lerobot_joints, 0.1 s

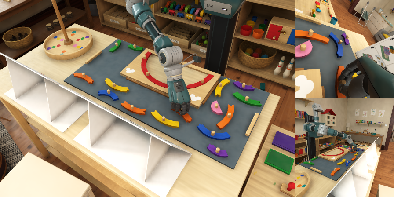R joints 92 15 -107 77 84 -38 19, 616 117 36, 0 0 -100, 65 76 0, 6, tips 15 34 124, 23 56 126, 7 56 125, -10 40 63, -21 39 57. Torso joints 578. Base. Camera 1186 395 780, -54 -42 -73, -57 82 -6
{"j1.pos": 91.6, "j2.pos": 14.6, "j3.pos": -107.4, "j4.pos": 77.3, "j5.pos": 83.7, "j6.pos": -38.0, "j7.pos": 18.9, "grip.pos": 7, "thumb_x.pos": 14.6, "thumb_y.pos": 34.4, "thumb_z.pos": 124.2, "index_x.pos": 23.5, "index_y.pos": 56.2, "index_z.pos": 125.6, "middle_x.pos": 6.6, "middle_y.pos": 55.5, "middle_z.pos": 125.1, "ring_x.pos": -9.9, "ring_y.pos": 40.2, "ring_z.pos": 62.9, "little_x.pos": -21.4, "little_y.pos": 39.4, "little_z.pos": 57.2, "t1.pos": 577.6, "forward.pos": 0.0, "left.pos": 0.0, "turn_left.pos": 0.0}

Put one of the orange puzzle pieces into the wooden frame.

{"j1.pos": 92.8, "j2.pos": 14.9, "j3.pos": -106.6, "j4.pos": 77.9, "j5.pos": 84.5, "j6.pos": -39.3, "j7.pos": 18.8, "grip.pos": 0, "thumb_x.pos": 14.8, "thumb_y.pos": 37.7, "thumb_z.pos": 123.4, "index_x.pos": 23.1, "index_y.pos": 54.5, "index_z.pos": 125.0, "middle_x.pos": 6.5, "middle_y.pos": 54.7, "middle_z.pos": 124.7, "ring_x.pos": -9.9, "ring_y.pos": 40.2, "ring_z.pos": 62.4, "little_x.pos": -21.2, "little_y.pos": 39.3, "little_z.pos": 57.2, "t1.pos": 579.8, "forward.pos": 0.0, "left.pos": 0.0, "turn_left.pos": 0.0}
